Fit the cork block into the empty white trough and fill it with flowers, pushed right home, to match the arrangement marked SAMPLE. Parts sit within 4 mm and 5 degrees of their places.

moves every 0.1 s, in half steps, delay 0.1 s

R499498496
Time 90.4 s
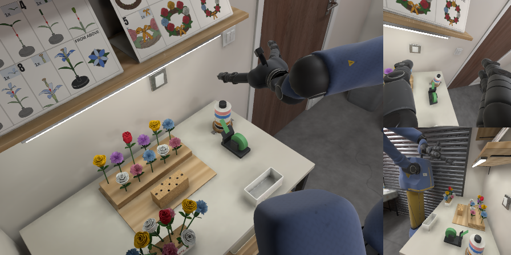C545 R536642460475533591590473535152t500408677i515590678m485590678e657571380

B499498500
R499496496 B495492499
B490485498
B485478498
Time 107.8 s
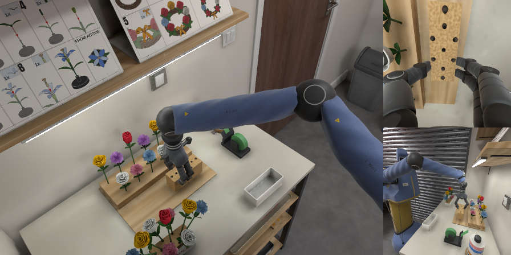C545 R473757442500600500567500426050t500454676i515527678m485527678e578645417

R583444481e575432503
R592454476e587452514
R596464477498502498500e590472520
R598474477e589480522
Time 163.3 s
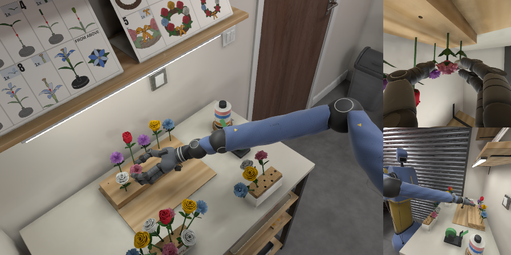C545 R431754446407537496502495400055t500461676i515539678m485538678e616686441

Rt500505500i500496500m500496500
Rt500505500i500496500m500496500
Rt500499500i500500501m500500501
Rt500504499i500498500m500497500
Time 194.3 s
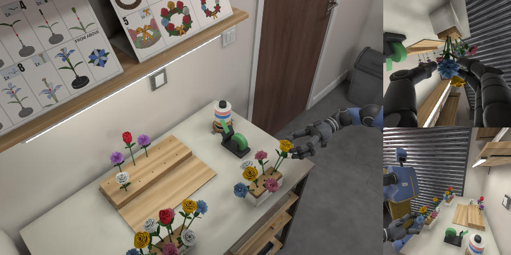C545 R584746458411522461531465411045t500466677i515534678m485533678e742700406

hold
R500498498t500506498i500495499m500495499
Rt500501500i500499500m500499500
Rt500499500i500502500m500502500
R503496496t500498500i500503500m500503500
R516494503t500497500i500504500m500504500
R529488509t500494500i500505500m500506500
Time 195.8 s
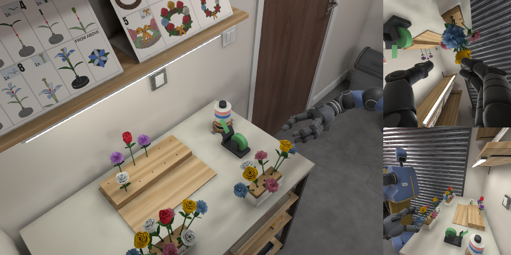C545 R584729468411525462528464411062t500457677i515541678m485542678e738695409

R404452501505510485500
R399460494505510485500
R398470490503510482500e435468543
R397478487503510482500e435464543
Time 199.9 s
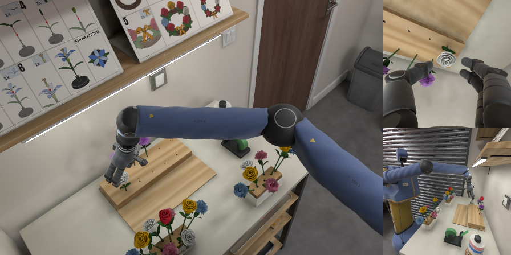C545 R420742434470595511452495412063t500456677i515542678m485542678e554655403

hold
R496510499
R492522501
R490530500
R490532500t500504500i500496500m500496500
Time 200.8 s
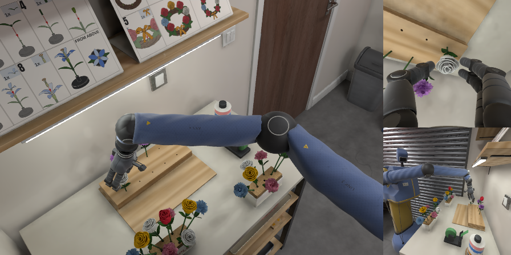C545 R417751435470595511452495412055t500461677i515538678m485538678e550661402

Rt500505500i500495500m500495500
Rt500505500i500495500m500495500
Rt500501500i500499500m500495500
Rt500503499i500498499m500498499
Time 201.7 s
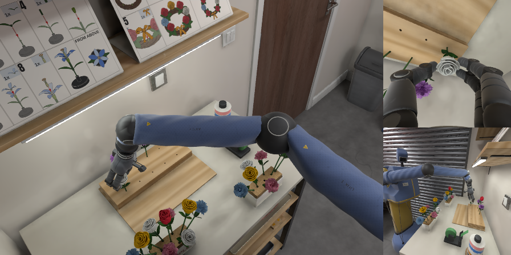C545 R417751435470595511452495412042t500468676i515532678m485532678e550662403

hold
R500478498
R500460498
R503452496
R505452495
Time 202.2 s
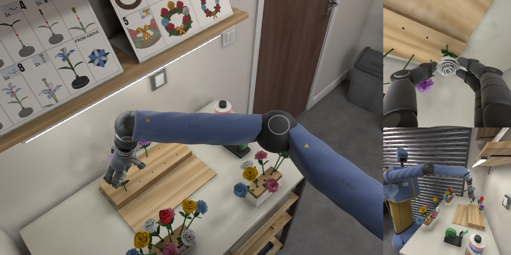C545 R417746435470595511452495412042t500468676i515532678m485532678e550660402

R517458495502496500500
R535466496504492501500
R562460497506488501500
R583454493506482501500
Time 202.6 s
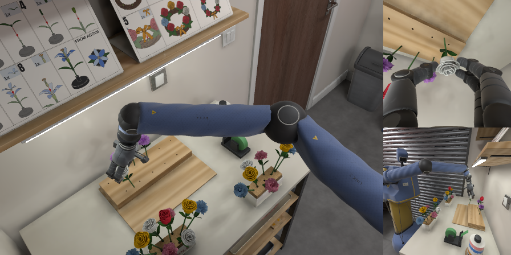C545 R424737435468594513457498410039t500469676i515531678m485531678e561652408

R595450493506478503500
R599450492506476503500
R599454492508474501500
R599456492508470501500e610468541
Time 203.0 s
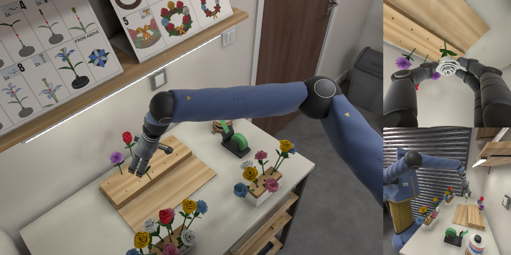C545 R443727434464592513471502404039t500469676i515531678m485531678e580645418

R598460489508470501500e612472535
R599460490508468501500e612478531
R601464490508468501500e615486529
R601464492510468502500e618488524
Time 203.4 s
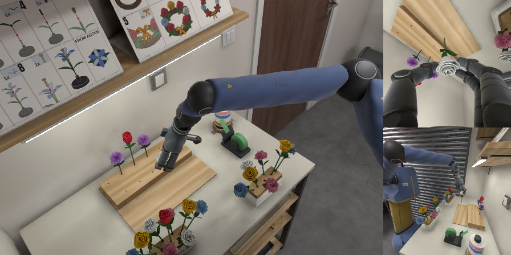C545 R465718433459591511494509401039t500469676i515531678m485531678e606638426

R603468492510466502500e618492520
R603470490510466502500e619496516
R601472490510464502500e620500510
R603476490510464502500e621506506
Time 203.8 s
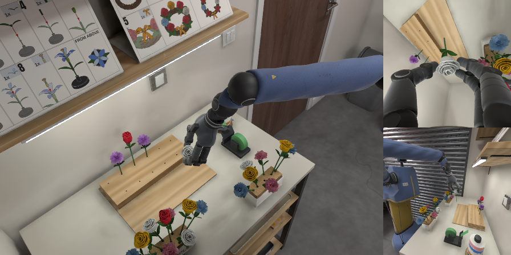C545 R488712431454588508518518403039t500469676i515531678m485531678e633635430

R603478490510466502500e619512504
R603480490509466504500e622514498
R603484490509464504500e621518492
R605488491510464502500e620524489
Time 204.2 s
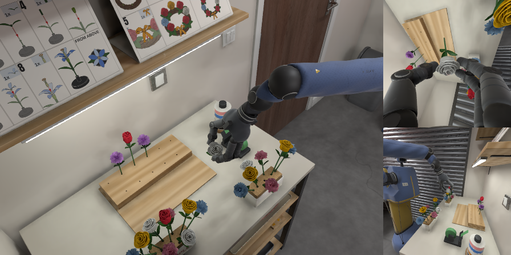C545 R511707430449586503542527413039t500469676i515531678m485531678e660636430

R605492491510466502500e617528485
R603494490510466502500e615530480
R606498489510466502500e612534476
R607504491510468502500e613538472
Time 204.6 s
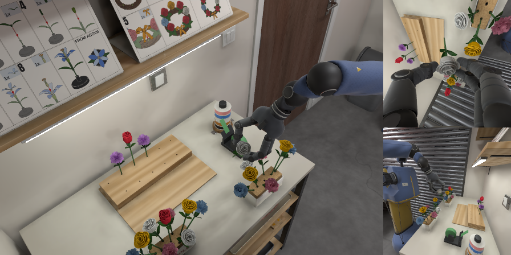C545 R535706428447585497561536429039t500469676i515531678m485531678e686640427

R605510491509470504500e612544468
R603518490508470501500e601548468
R601528490508470501500e596552465
R597536493508472501500e592554462
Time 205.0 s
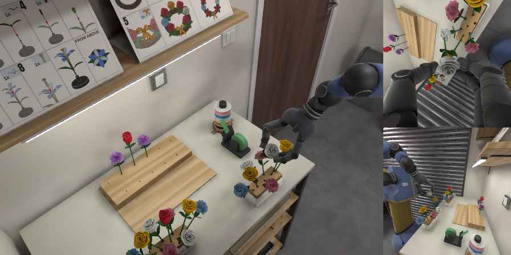C545 R559709427446584492574543448039t500469676i515531678m485531678e711649420

R591550494508476501500e584558463
R580562494506478501500e571558466
R557572498504482501500e551554477
R532578504504488499500e526544491
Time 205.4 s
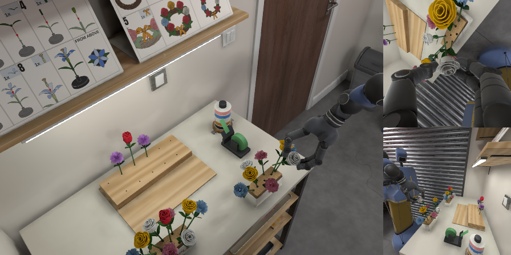C545 R578722426446583487581547464039t500469676i515531678m485531678e729661411

R505562505502494498500e508526501
R491540504
R492516501
R498502498i500490498m500491498
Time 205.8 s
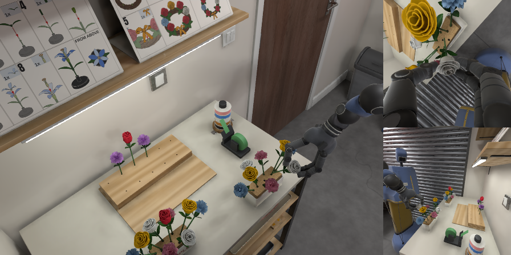C545 R579734427447583485582547468039t500469676i515531678m485531678e731667411

hold
hold
R498498498
hold
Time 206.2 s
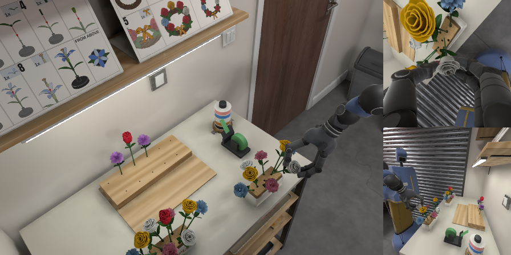C545 R579734427447583485582547468039t500469676i515530678m485530678e731667411

hold
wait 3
R497496495
hold
hold
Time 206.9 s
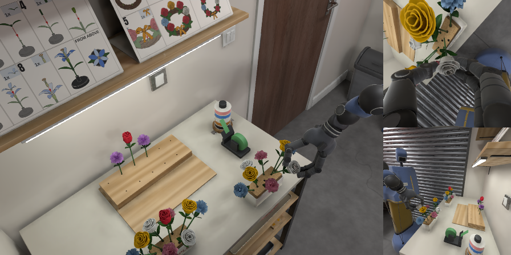C545 R579734427447583485582547468039t500469676i515530678m485530678e731667412

hold
R505478493
R514456488500498500500
R529438487498494498500
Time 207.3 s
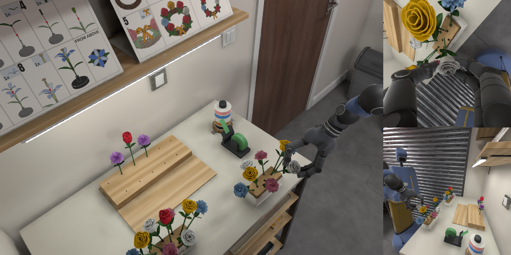C545 R579733427447583485582547468039t500469676i515530678m485530678e731667411

R543434489495488493500
R547456496494486491500e508486489
R542490506494488491500e505490493
R517522509494488491500
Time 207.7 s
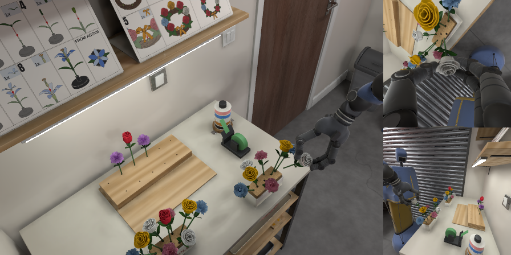C545 R588721425451585480586544473039t500469676i515530678m485530678e734664408

R486540510494488491500
R450546505492486490500
R431538501494486491500
R443532500497492493500
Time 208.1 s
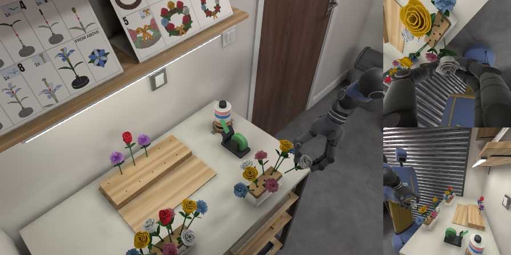C545 R586729427458586470591537479039t500469676i515530678m485530678e726662414

R469526501
R492512499500500500500
R498500498
hold
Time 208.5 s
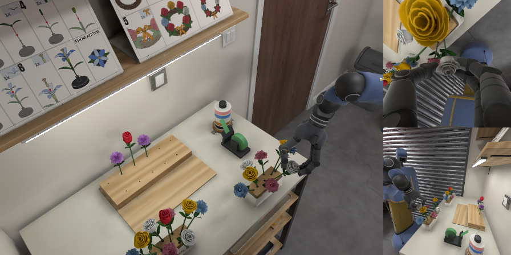C545 R578735428463587467593533482039t500469676i515530678m485530678e716660420

R496498497502500500500
hold
hold
hold
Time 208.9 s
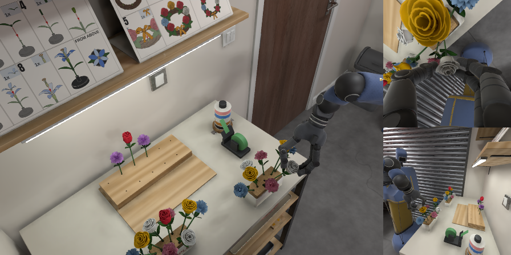C545 R578735428462587467593533482039t500469676i515530678m485530678e716660420

R498502500e502498498
R496508501502500500500
R494508501504502499500
R494508499
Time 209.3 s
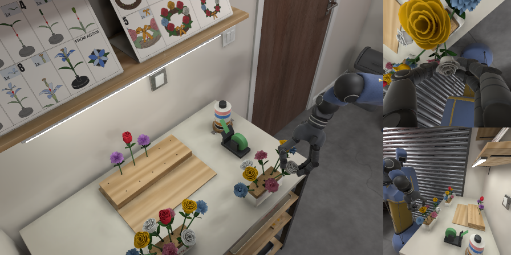C545 R578736429462587468593534482039t500469676i515530678m485530678e716659420

R494510499
R492512501
R489514502
R489516502
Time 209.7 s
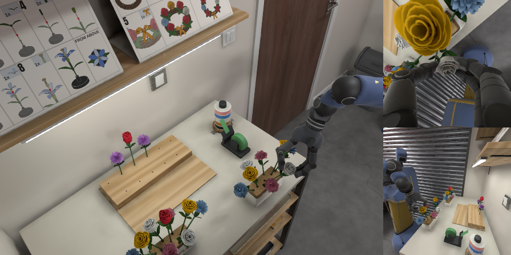C545 R576739429463587469593533482039t500469676i515530678m485530678e714660421

R489518502
R489518502
R492516501
R492512501
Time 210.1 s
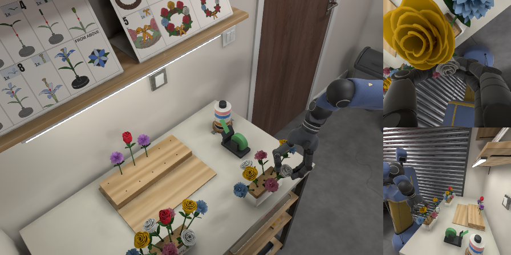C545 R574744430463587469593533482039t500469676i515530678m485530678e712661423

R494508499
R494504499
R496502499
hold
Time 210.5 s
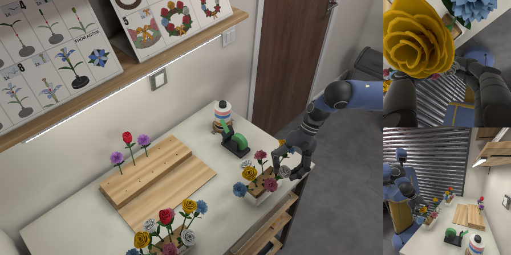C545 R573746431463587469593533482038t500469676i515529678m485530678e711662424

hold
Rt500507498i500494498m500493498
R498500500t500502500i500498500m500498500
Rt500499500i500501500m500501500
Rt500498500i500502500m500502500
Rt500497500i500504500m500503500
R498494498t500496500i500505500m500504500
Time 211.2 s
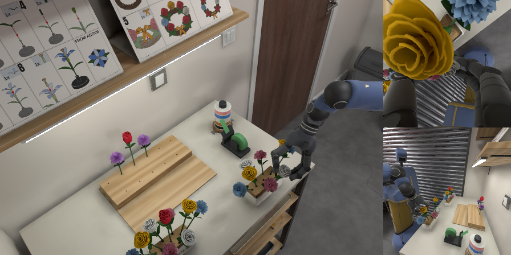C545 R573746431463587469593533482041t500467676i515530678m485532678e711663424

R506480501t500492500i500509500m500508500
R511468506
R509464508500502500500t500495500e510488492
R501462508500504500500e507486493
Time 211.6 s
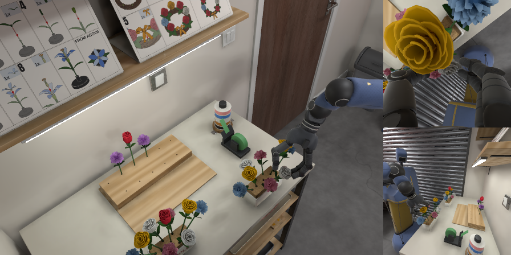C545 R574743432462587469592534482055t500460676i515538678m485538678e712662423

R482452507498510502500i500501500e496486497
R464440506495516503500t500504500i500496500m500496500
R446430506493522503500t500502500i500498500m500499500
R431428510491526502500t500506500i500495500m500496500
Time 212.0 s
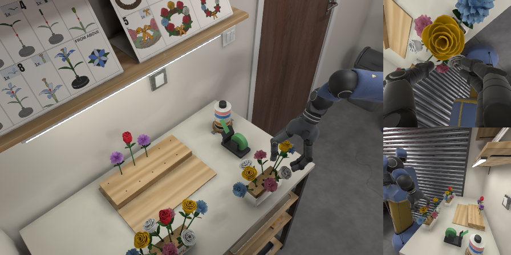C545 R571733435459586471590534474058t500459676i515540678m485540678e711658422

R423432510491528504500t500501500i500499500m500500501
R419438510491532506500t500505500i500496500m500496500e467488512
R419444512491534506500t500499500i500499500m500499500
R419450510491534506500m500499500
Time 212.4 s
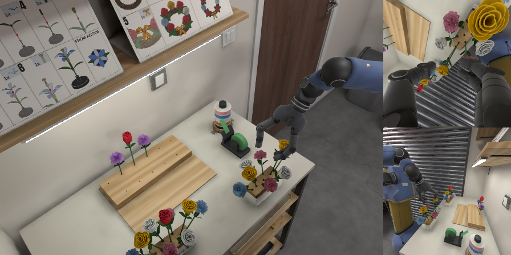C545 R554718438451583475581534453051t500463676i515536678m485537678e703654425

R419460512491534506500i500501500
R419466512491534506500
R419470512491534506500
R419474512493534507500e459500515
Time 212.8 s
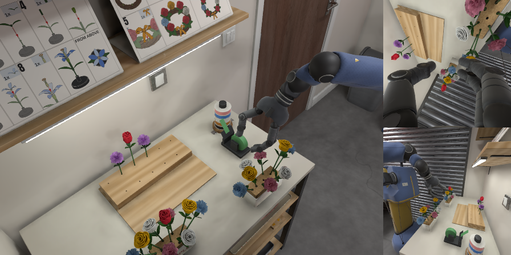C545 R533708441442579483563531429051t500462676i515536678m485536678e689652430

R419478510493534507500e455498514
R419482510491534506500e452502516
R421488512491534506500e448508517
R421492512493534507500e446506515
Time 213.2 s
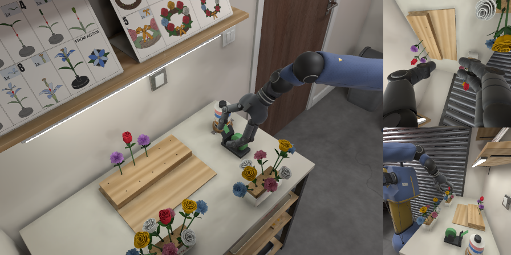C545 R517704444436577492544528415051t500462676i515536678m485536678e680650433

R419494512493534507500e441504514
R419496512493536507500e437502513
R419500512491536506500
R419502512491534506500
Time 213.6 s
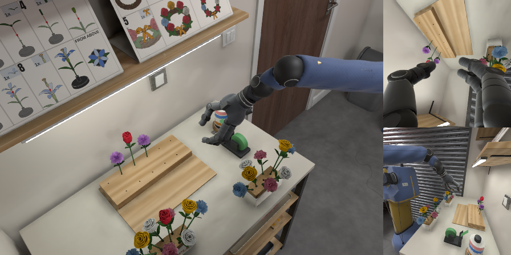C545 R499703448433574503520522404051t500462676i515536678m485536678e666650435

R419506512493534505500
R416508513493534505500
R416512513493534507500e414504503
R414516515493534507500
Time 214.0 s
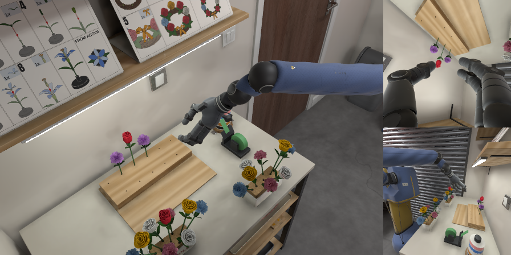C545 R481704451433572515494515401051t500462676i515536678m485536678e647650437

R412518514493534505500
R410520516493536505500
R406526515493534505500
R405530517493534505500e385518483
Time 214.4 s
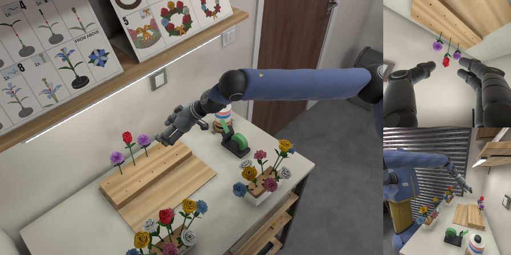C545 R461709456435571527468507405051t500462676i515536678m485536678e625651436

R405534519493532505500e386518477
R405536517493530505500e387526473
R416538517495526505500e397530473
R428536517497522504500
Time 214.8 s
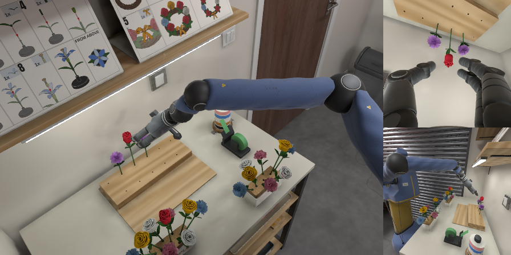C545 R440716460441572536447499415051t500462676i515536678m485536678e600654431

R452530516500514502500
R474522509
R491510504502504500500
R498502500
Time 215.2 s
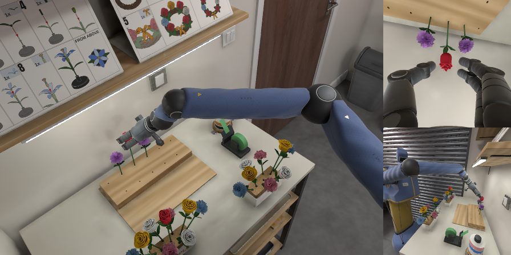C545 R428723464444572541438496421051t500462676i515536678m485536678e586659426

hold
hold
R498498498
hold
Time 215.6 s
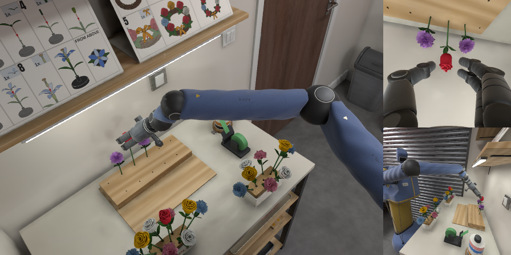C545 R428724464444572542437496422051t500462676i515536678m485536678e585659426

hold
hold
R491504502
R484514509500498502500
R477520512
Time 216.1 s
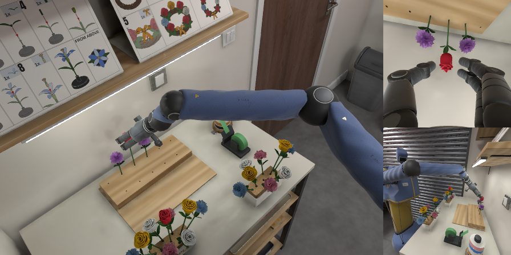C545 R427725465444572542437496422051t500462676i515536678m485536678e585660426

R477522514t500504500i500496500m500496500
R480520509i500495500m500495500
R486514508t500504500m500495500
R493506503t500504500i500495500m500495500
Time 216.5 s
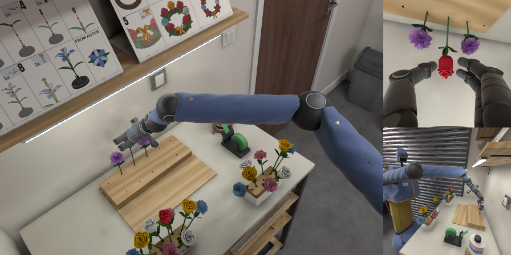C545 R422730468443572541438496422044t500465676i515532678m485533678e581664425

Rt500504500i500496500m500495500
Rt500504500i500496500m500495500
R499498496t500504500i500496500m500495500
Rt500504500i500496500m500495500
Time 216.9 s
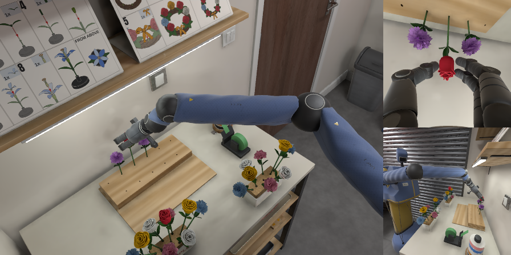C545 R422731469443571541438496422035t500470676i515528678m485527678e580665425

Rt500504500i500496500m500495500
Rt500504500i500496500m500495500
Rt500501500i500499500m500499500
Rt500505499i500497499m500497499
Rt500509497i500494498m500494498
Rt500512496i500492497m500491497
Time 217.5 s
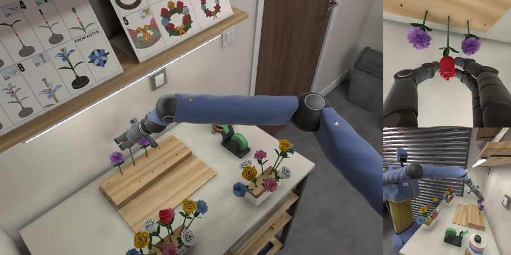C545 R422731469443571541438496422029t500473677i515525678m485523678e580665425

hold
R501494496t500511496i500491497m500490497
R501478496
R498462498
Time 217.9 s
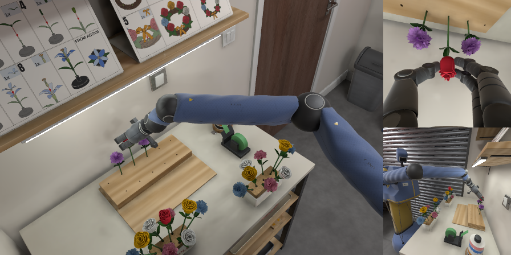C545 R422730469443571541438496422026t500474676i515524678m485522678e580665425

R499452496t500511497m500491497
R501452494
R514460488e507476497
R532468481
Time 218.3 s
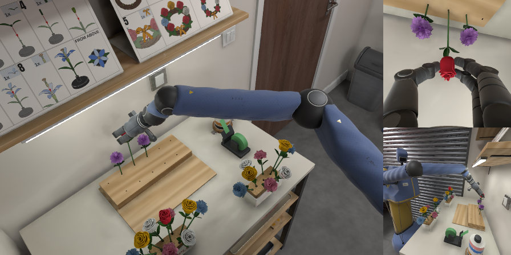C545 R422721468443571541438496422026t500474676i515524678m485522678e580660424

R556464472
R576458463
R587456457
R589456455498496498500
